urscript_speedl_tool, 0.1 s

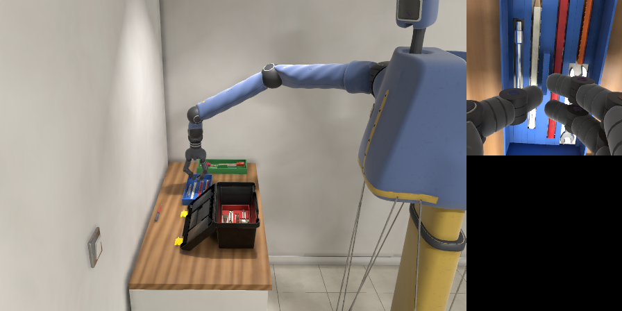R -187 968 1967, -1 100 0, 100 1 -2, 2, tips 0 -13 172, 15 11 175, -15 11 175. Base. Camera 1061, 1 39 92, 100 -1 0

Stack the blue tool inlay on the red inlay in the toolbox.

speedl(in_tool([0.001, 0.011, 0.060, 0.00, 0.00, 0.00]), a=5)
rq_move(220)
set_thumb([0.000, 0.000, 0.000])
set_index([0.000, 0.000, 0.000])
set_middle([0.000, 0.000, 0.000])
set_base([0.000, 0.000, 0.00])
